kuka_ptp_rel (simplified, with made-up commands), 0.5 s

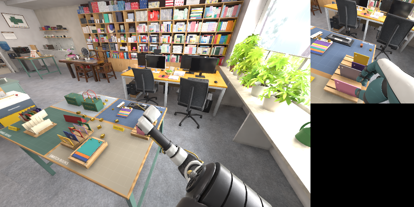R joints 13 31 113 5 -92 80, 491 -420 203, 38 19 -91, 38 -92 -3, 13, tips 15 33 124, 24 61 126, 6 61 125, -10 40 66, -21 39 59. Torso joints 428. Base. Head -46 32. Camera 55 -71 712, 59 -60 -54, -72 -70 0

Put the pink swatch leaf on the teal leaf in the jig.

PTP_REL {A1 0.07, A2 -0.14, A3 -0.01, A4 -0.14, A5 -0.07, A6 -0.10}
GRIP(13.2)
SET_base({forward -7.0, left -33.5, turn_left 2.17})
